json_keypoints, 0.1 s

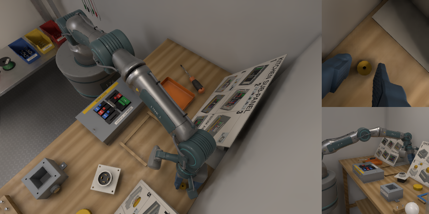R 809 -197 44, 11 -29 -95, -88 -48 4, 37. Base. Camera 781 -261 713, -30 34 -89, 76 65 -1
{"arm": {"points": [794.9, -162.3, 158.3, 833.7, -183.5, 43.1, 783.7, -210.7, 45.4]}, "base": [0.0, 0.0, 0.000]}

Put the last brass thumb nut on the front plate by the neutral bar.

{"arm": {"points": [792.0, -164.1, 155.6, 832.6, -181.0, 40.4, 785.7, -213.3, 42.7]}, "base": [0.2, -0.1, 0.000]}
